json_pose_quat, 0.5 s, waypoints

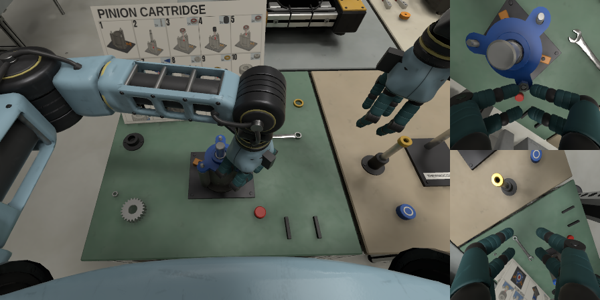R 371 -296 217, 1 1 -100, -86 51 0, 34, tips 19 -25 131, 19 25 131, -19 25 131, -19 -25 131. L 315 -54 106, 0 0 -100, 67 -75 0, 12, tips 19 13 108, 19 -15 109, -19 -11 109, -19 12 108. Base. Camera 119 -4 544, 49 -1 -87, -3 -100 0
{"right": {"position": [0.371, -0.296, 0.217], "rotation": [0.004, -0.494, 0.870, 0.001], "gripper": 0.034, "thumb": [0.019, -0.025, 0.131], "index": [0.019, 0.025, 0.131], "middle": [-0.019, 0.025, 0.131], "ring": [-0.019, -0.025, 0.131]}, "left": {"position": [0.315, -0.054, 0.106], "rotation": [0.002, -0.934, -0.357, -0.001], "gripper": 0.012, "thumb": [0.019, 0.013, 0.108], "index": [0.019, -0.015, 0.109], "middle": [-0.019, -0.011, 0.109], "ring": [-0.019, 0.012, 0.108]}, "base": [0.000, 0.000, 0.000]}

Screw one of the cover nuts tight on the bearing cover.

{"right": {"position": [0.371, -0.295, 0.217], "rotation": [0.003, -0.494, 0.870, 0.000], "gripper": 0.033, "ring": [-0.019, -0.024, 0.131]}, "left": {"position": [0.336, -0.059, 0.106], "rotation": [0.001, -0.550, -0.835, -0.002], "index": [0.019, -0.014, 0.109], "middle": [-0.019, -0.014, 0.109], "ring": [-0.019, 0.013, 0.108]}}
